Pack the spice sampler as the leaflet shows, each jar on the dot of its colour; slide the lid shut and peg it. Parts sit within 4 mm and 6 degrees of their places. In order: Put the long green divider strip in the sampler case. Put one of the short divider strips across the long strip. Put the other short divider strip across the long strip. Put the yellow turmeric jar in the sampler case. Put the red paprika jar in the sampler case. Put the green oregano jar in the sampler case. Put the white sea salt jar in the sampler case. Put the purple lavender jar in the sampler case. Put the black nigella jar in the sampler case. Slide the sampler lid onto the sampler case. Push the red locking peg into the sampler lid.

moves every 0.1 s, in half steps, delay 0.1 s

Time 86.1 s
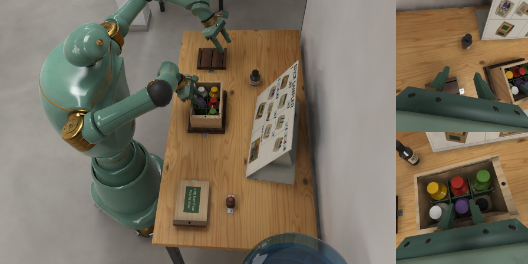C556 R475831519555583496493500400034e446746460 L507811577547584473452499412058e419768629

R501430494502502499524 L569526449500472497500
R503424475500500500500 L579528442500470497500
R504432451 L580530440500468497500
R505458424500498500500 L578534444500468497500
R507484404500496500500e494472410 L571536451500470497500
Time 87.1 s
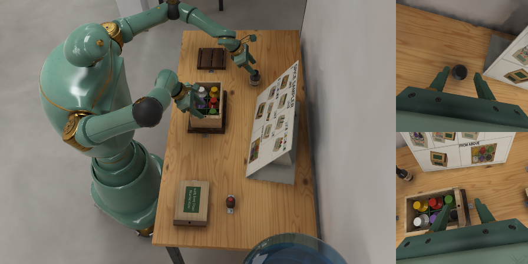C556 R479812487555583498496501400058e441730425 L537826556555583495492500400058e449774602

R507498397498498501500e463498406
R508498398498496501500e456500407
R506498400e452506412
R506500403500498500500
R507500413500498500500e452530415
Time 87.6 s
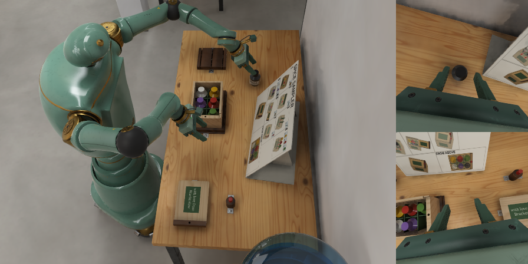C556 R481812460555584500499500400058e431731400 L538826556556583495492500400058e449774602

R504498432498498501500e462532433
R502498455e473524457
R501500479e488516479
Re497506493
R500498500500500500500
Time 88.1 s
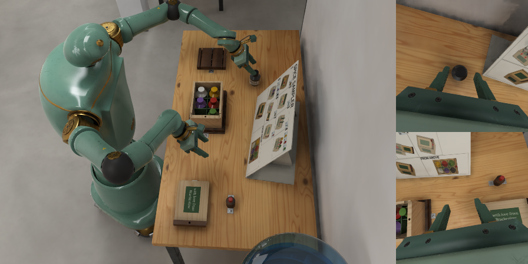C556 R482812444555584500501500400058e422737385 L537826556556583495492500400058e449774602

hold
hold
L503516500
L508534501
L513542500
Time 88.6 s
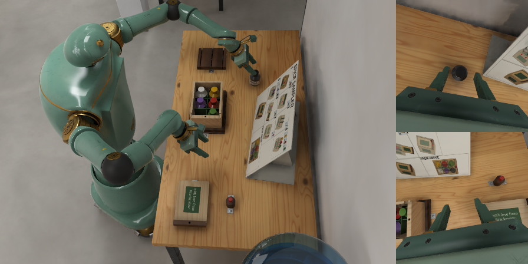C556 R483811444555584500501500400058e422737385 L538827556556583495492500400058e449775602

L512536498500500500460
L504522499500500500460
L500508500500500500460
L500500500500500500471
hold
